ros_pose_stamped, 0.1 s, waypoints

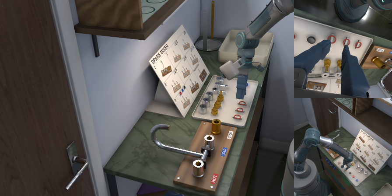R 472 -9 68, -13 22 -97, -49 83 25, 35. Base. Camera -363 1015 924, 70 -45 -55, -58 -81 -8
pose: {position: {x: 0.4717, y: -0.0087, z: 0.0684}, orientation: {x: 0.261, y: -0.957, z: -0.122, w: 0.034}}
gripper: {position: 0.0350}
base: {forward: 0.0000, left: 0.0000, turn_left: 0.000}

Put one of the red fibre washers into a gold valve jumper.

pose: {position: {x: 0.4748, y: -0.0205, z: 0.0621}, orientation: {x: 0.261, y: -0.957, z: -0.123, w: 0.035}}
base: {forward: 0.0004, left: -0.0005, turn_left: 0.000}
